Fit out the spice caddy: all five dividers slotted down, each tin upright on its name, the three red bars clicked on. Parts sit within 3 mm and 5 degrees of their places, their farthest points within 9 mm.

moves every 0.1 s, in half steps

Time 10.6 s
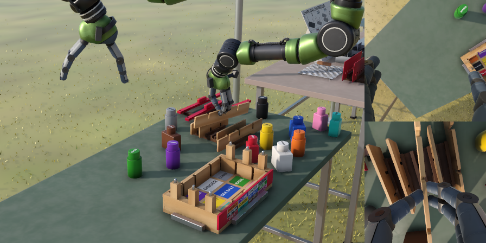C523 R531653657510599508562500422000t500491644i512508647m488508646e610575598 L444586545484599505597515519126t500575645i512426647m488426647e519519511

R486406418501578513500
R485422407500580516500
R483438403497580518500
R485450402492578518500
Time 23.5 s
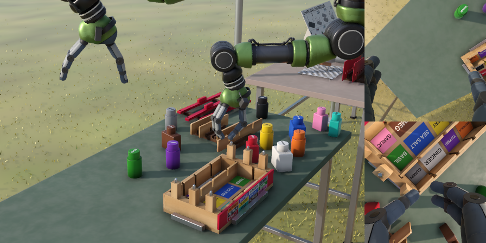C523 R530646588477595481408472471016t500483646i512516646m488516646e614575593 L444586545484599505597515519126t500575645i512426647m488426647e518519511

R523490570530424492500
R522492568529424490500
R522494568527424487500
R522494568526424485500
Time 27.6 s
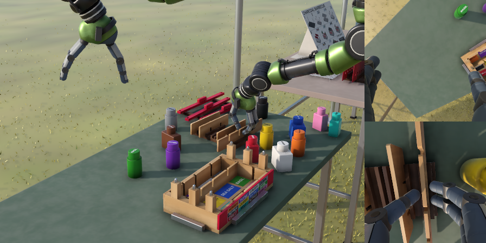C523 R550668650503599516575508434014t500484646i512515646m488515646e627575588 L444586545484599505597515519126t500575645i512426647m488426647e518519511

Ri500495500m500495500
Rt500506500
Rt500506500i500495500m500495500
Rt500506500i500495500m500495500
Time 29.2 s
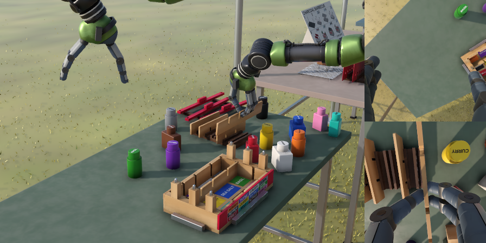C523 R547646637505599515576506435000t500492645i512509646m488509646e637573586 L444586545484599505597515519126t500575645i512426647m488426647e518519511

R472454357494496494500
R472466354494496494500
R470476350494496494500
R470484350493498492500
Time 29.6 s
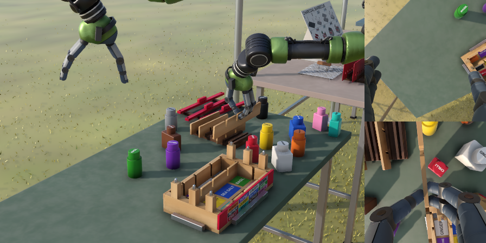C523 R543639612508599512578501437000t500492645i512509646m488509646e638573592 L444586545484599505597515519126t500575645i512426647m488426647e518518511

R469490349493498492500
R470494346491496493500
R470498346493496495500
R470504346494496494500
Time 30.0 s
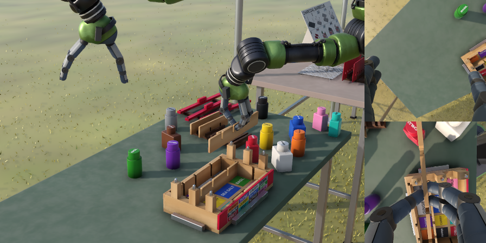C523 R537638586512599509579496439000t500492645i512509646m488509646e628575595 L444586545484599505597515519126t500575645i512426647m488426647e518519511

R469516349494498494500
R472528357494498494500
R477546381495498496500
R483562412496498498500
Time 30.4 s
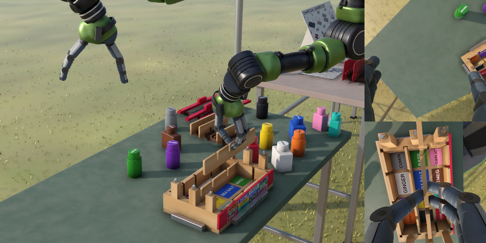C523 R533642561515599507579492440000t500492645i512509646m488509646e613575589 L444586545484599505597515519126t500575645i512426647m488426647e518519511

R491566449
R499558478497500499500
R501536495
hold
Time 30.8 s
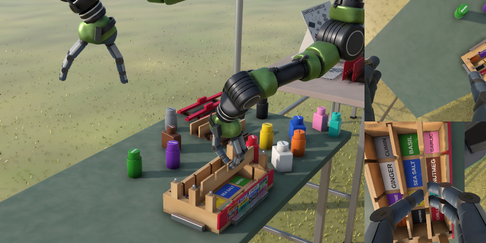C523 R531652555516598506580491440000t500492645i512509646m488509646e608574585 L444586545484599505597515519126t500575645i512426647m488426647e518519511

hold
hold
hold
R510502494497498502500
R516506488495496503500t500519490i500482491
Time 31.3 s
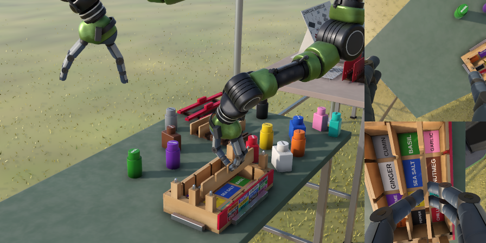C523 R532653555516599506580491440000t500492645i512509646m488509646e608574586 L444586545484599505597515519126t500575645i512426647m488426647e518519511

R517508490495496503500
R511508496495498503500
R505510501
R503510501498500504500
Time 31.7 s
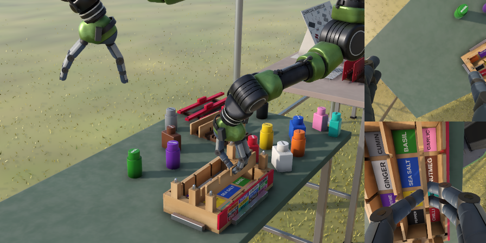C523 R533655554514599503581490442000t500492645i512509646m488509646e610575587 L444586545484599505597515519126t500575645i512426647m488426647e518519511

R503510501
R503510498
R502508499498500501500
R501504502
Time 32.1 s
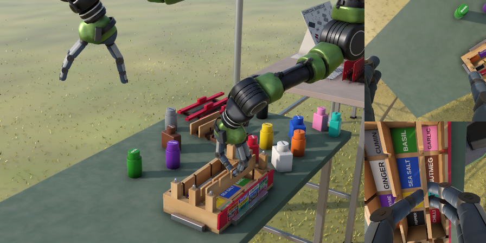C523 R534656554513599503581491442000t500492645i512509646m488509646e611575587 L444586545484599505597515519126t500575645i512426647m488426647e518519511

R502502503500500500500
R505504504502500499500
R505504501503500498500
R504506500503500498500m500482491
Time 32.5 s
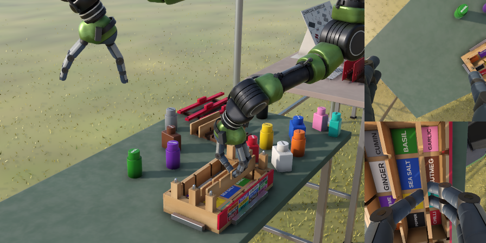C523 R534657554513599503581491442000t500492645i512509646m488509646e610575587 L444586545484599505597515519126t500575645i512426647m488426647e518519511

R502506499505500497500
R500508500
R500508500503500498500
hold
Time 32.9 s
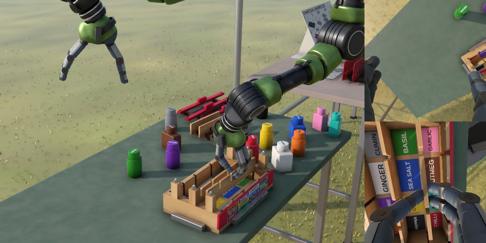C523 R534659554515599505581491442000t500492645i512509646m488509646e609574586 L444586545484599505597515519126t500575645i512426647m488426647e518519511

R502504499
hold
hold
hold
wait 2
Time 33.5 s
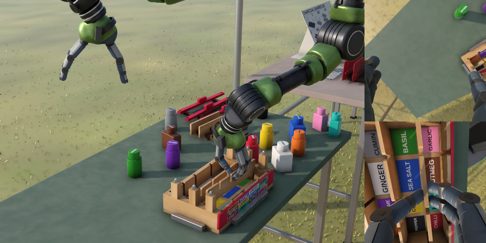C523 R534660554515599505581491442000t500492645i512509646m488509646e608574585 L444586545484599505597515519126t500575645i512426647m488426647e518519511

R503498501
hold
Rt500518491
R503500501
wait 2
R503480501
R501464502
R494460506
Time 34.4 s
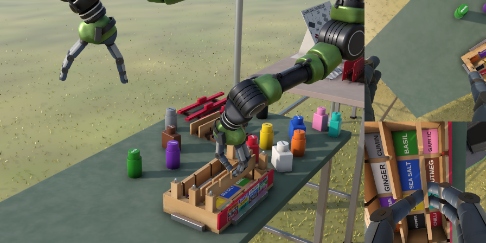C523 R534657554515599506581491442000t500492645i512509646m488509646e609574586 L444586545484599505597515519126t500575645i512426647m488426647e518519511

R487470510
R487482510
hold
hold
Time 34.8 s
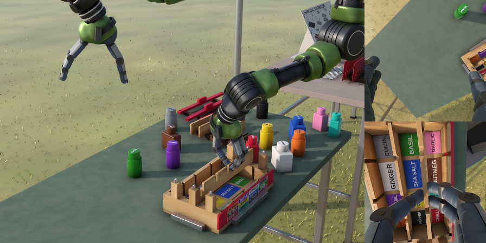C523 R532653556515599506581491442000t500492645i512509646m488509646e609574586 L444586545484599505597515519126t500575645i512426647m488426647e518519511

hold
hold
R503498498508500509500
R502498496516500519500
R502498496519500524500
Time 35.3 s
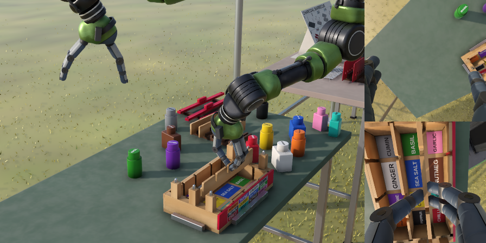C523 R532653556511599509581497442000t500492645i512509646m488509646e610575586 L444586545484599505597515519126t500575645i512426647m488426647e518519511

R502496496518500522500
R502496496514500515500
hold
hold
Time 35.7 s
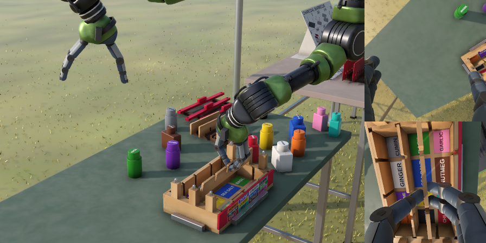C523 R531653555501598518581510442000t500492645i512509646m488509646e611575586 L444586545484599505597515519126t500575645i512426647m488426647e518519511

hold
hold
R509504495489500490500
R516506491479500480500
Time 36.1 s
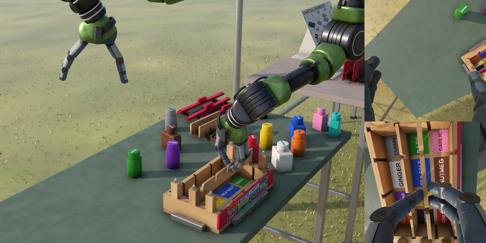C523 R532653555502599517581509442000t500492645i512509646m488509646e611575586 L444586545484599505597515519126t500575645i512426647m488426647e518519511

R514508492478500483500
R510508497486500492500
R505510501493500500500
R505510501
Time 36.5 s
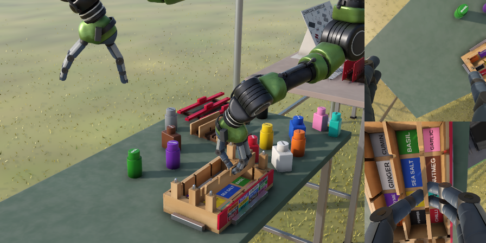C523 R533655554509599507581497442000t500492645i512509646m488509646e611575587 L444586545484599505597515519126t500575645i512426647m488426647e518519511

R504510500
R504510500498500501500
R502508499
R501504502
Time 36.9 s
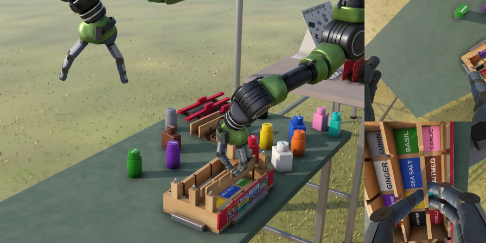C523 R534657554509599506581496442000t500492645i512509646m488509646e611575587 L444586545484599505597515519126t500575645i512426647m488426647e518519511

R502504503
R505504504502500499500
R505504501503500498500
R504504500505500497500
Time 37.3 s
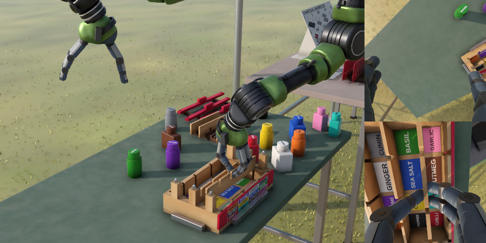C523 R534658554509599507581497442000t500492645i512509646m488509646e611575587 L444586545484599505597515519126t500575645i512426647m488426647e518519511

R502506499505500497500
R501508502505500497500
R501508502
R503506501
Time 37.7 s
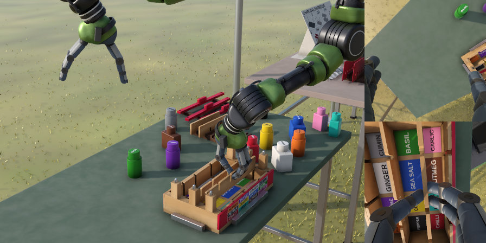C523 R534659554511599510581497441000t500492645i512509646m488509646e609574585 L444586544484599505597515519126t500575645i512426647m488426647e518519511

hold
R504502502
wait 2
R504514502
R503528501
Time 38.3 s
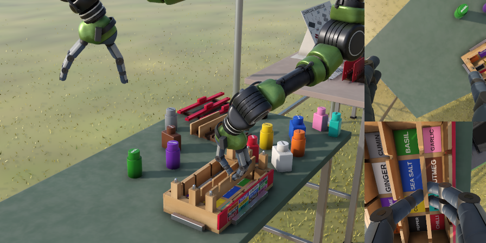C523 R534660554511599510581497441000t500492645i512509646m488509646e609574585 L444586544484599505597515519126t500575645i512426647m488426647e518519511

R503540501
R503542501
R501536502
R502526499
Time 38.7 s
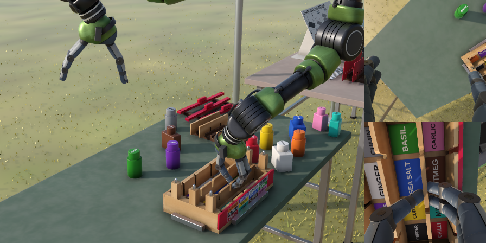C523 R534667554511599510581497441000t500492645i512509646m488509646e606574583 L444586545484599505597515519126t500575645i512426647m488426647e518519511

R502514499
hold
Rt500517492i500481491m500482491
hold
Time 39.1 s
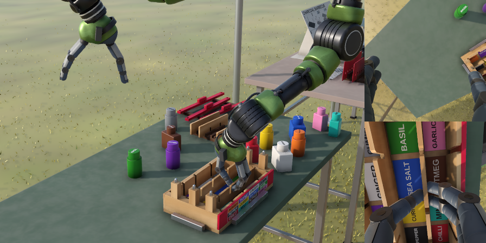C523 R534668554511599510581497441000t500492645i512509646m488509646e605574583 L444586545484599505597515519126t500575645i512426647m488426647e518519511

hold
R503502501t500513494i500486493m500486493
R503500501t500505498i500495498m500495498
Rt500499500i500501500m500501500
R501498502t500498500i500502500m500502500
R501482502500502500500t500497500i500503500m500503500
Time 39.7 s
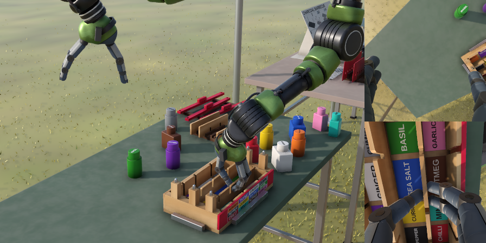C523 R534668554511599510581497441004t500490645i512511646m488510646e605574583 L444586545484599505597515519126t500575645i512426647m488426647e518519511

R502462503499508503500t500496500i500504500m500504500
R502442511495530507500t500494500i500505500m500505500
R503430524492556514500i500503500m500503500
R502432543489582516500t500497500
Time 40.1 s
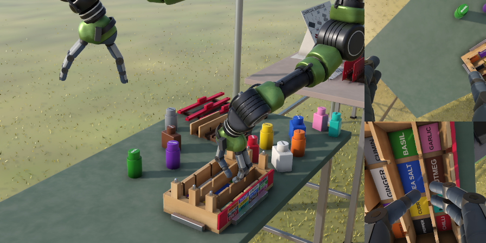C523 R534660556509599506571498430014t500484645i512515646m488515646e609574586 L444586545484599505597515519126t500575645i512426647m488426647e518519511

R500438560488596519500i500501500m500501500
R500452572488602519500
R501464573489604516500
R501474573489604516500
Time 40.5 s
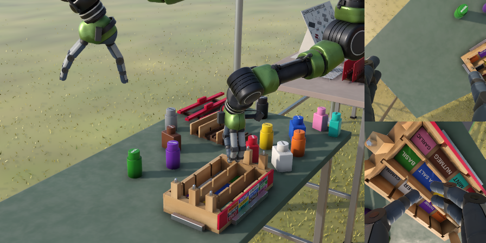C523 R533651567498600496520496402016t500483645i512516646m488516646e613575590 L444586545484599505597515519126t500575645i512426647m488426647e518519511

R500480572489604516500
R501484569489604516500
R500486567488604514500
R501488564488604514500
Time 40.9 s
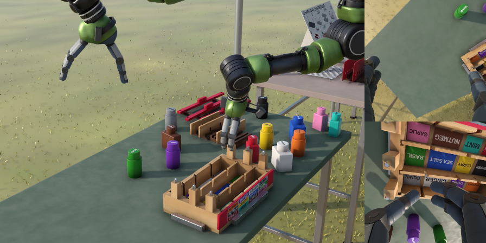C523 R533648577486599493466489406016t500483645i512516646m488516646e616575592 L444586545484599505597515519126t500575645i512426647m488426647e518519511

R501492564486604513500
R501494562486604513500
R501494562485604511500
R500496560484606509500
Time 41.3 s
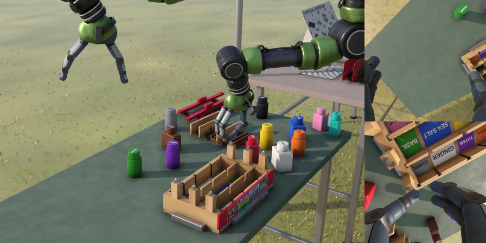C523 R532647590474597498416476452016t500483645i512516646m488516646e617575592 L444586545484599505597515519126t500575645i512426647m488426647e518519511

R499496558483606507500
R499496558484606505500
R499496558482604501500
R499498558481604499500
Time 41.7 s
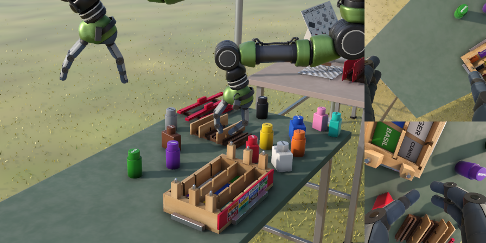C523 R532646600472596506405472514016t500483645i512516646m488516646e616575593 L444586545484599505597515519126t500575645i512426647m488426647e518519511

R498498557480604498500
R497498558481604495500
R497498558479604492500
R498498559478604490500
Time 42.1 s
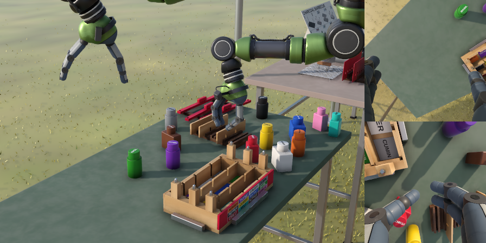C523 R531646611480597509432479570016t500483645i512516646m488516646e613575594 L444586545484599505597515519126t500575645i512426647m488426647e518519511

R499500558478604490500
R498498559480604489500
R498498559480604489500
R498498559478604490500
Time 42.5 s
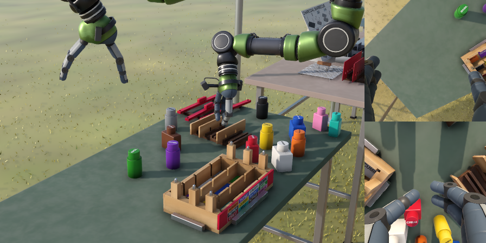C523 R530646621491599505486494599016t500483645i512516646m488516646e609575598 L444586545484599505597515519126t500575645i512426647m488426647e518519511

R499498561479604492500
R499498561479604492500
R501498562480604493500
R500498563480604493500
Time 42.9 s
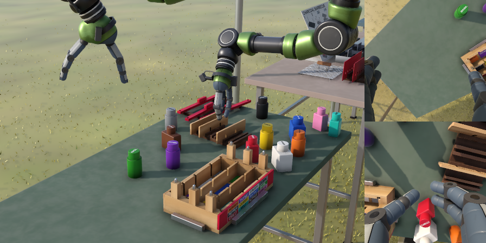C523 R530646632497600495547506588016t500483645i512516646m488516646e609574600 L444586545484599505597515519126t500575645i512426647m488426647e518519511

R501498564481604495500
R499500566479604496500
R500500567479604496500
R499500570482604497500
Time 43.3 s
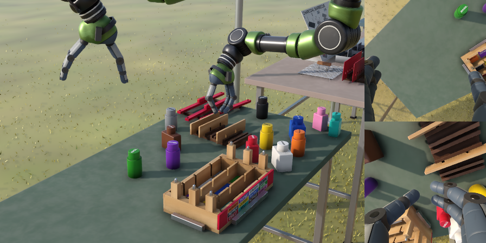C523 R529646643494599484590512542016t500483645i512516646m488516646e610574601 L444586545484599505597515519126t500575645i512426647m488426647e518519511

R500500572485604497500
R500506574485604497500
R500510579486604499500
R498520580487600498500
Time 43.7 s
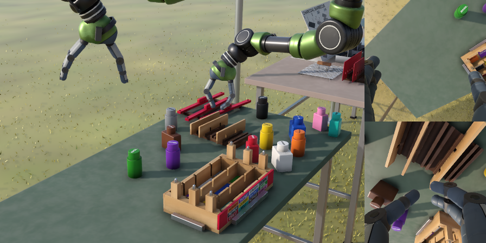C523 R529648657485597480597511480016t500483645i512516646m488516646e611574602 L444586545484599505597515519126t500575645i512426647m488426647e518519511

R499526577490594499500
R498528564493576500500
R499522549496556500500
R500514528497532499500
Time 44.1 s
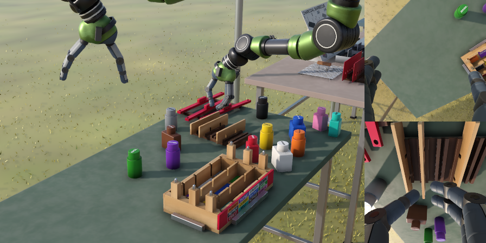C523 R528652668477596483579508439016t500483645i512516646m488516646e609574604 L444586545484599505597515519126t500575645i512426647m488426647e518519511

hold
R503500501502504499500
hold
hold
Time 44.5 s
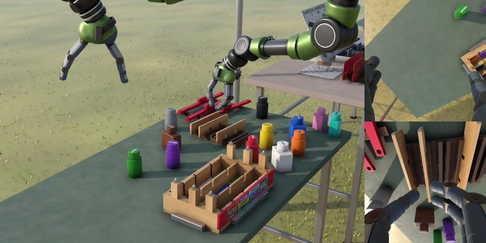C523 R528653670476596485572508431016t500483645i512516646m488516646e609574605 L444586545484599505597515519126t500575645i512426647m488426647e518519511

R501520497
R499542498t500503499i500498500m500498500
R497564499500498500500t500499500i500501500m500501500
R498570501t500503499i500498499m500498499
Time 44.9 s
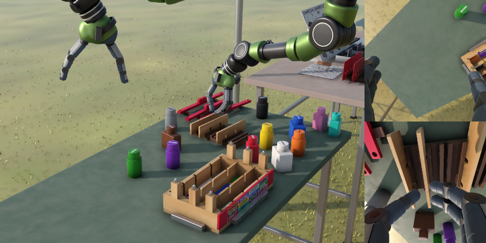C523 R528658670476596485572508432014t500484645i512515646m488515646e607573607 L444586545484599505597515519126t500575645i512426647m488426647e518519511

R502560499t500506498i500496499m500496499
R503542498t500507498i500495499m500495499
R503522498i500496499m500496499
Rt500495502i500503501m500503501
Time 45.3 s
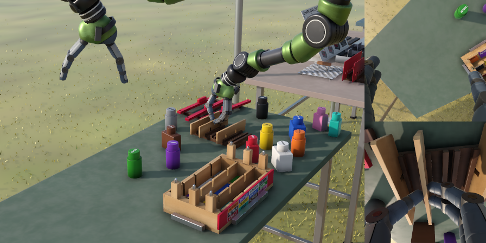C523 R527668671476596485573507432005t500490643i512511645m488511645e604572611 L444586545484599505597515519126t500575645i512426647m488426647e518519511

hold
Rt500494502
Rt500498501
hold
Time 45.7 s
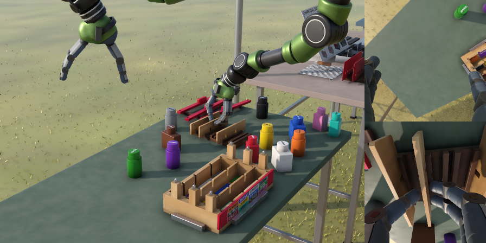C523 R527668671476596485573508432014t500484645i512515646m488515646e603572611 L444586545484599505597515519126t500575645i512426647m488426647e518519511

hold
R501496497
R500496496
hold
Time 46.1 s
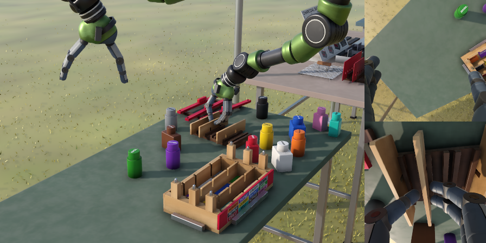C523 R527668671476596485573508432014t500484646i512515646m488515646e603572611 L444586545484599505597515519126t500575645i512426647m488426647e518519511

hold
hold
Rt500505500i500497501m500497501
Ri500496501m500496501
Rt500506500i500495500m500495500
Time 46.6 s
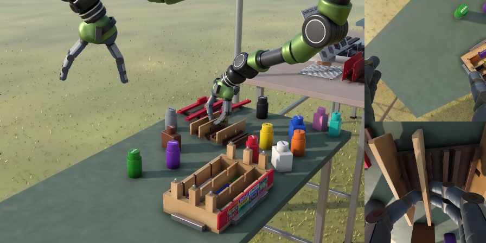C523 R527668670476596485573508432009t500487646i512513647m488513647e603572611 L444586545484599505597515519126t500575645i512426647m488426647e518519511

Rt500506500i500494500m500494500
Rt500506500i500494500m500494500
Rt500502499i500499499m500498499
Rt500509495i500493496m500493496
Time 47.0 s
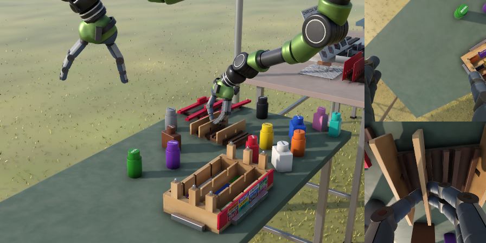C523 R527668670476596485573508432003t500490647i512510648m488510648e603572611 L444586545484599505597515519126t500575645i512426647m488426647e518519511

Rt500517490i500487493m500487493
R502494499t500522487i500483491m500483491
R502478499t500520488i500483492
R502460496500496500500t500520489m500483492
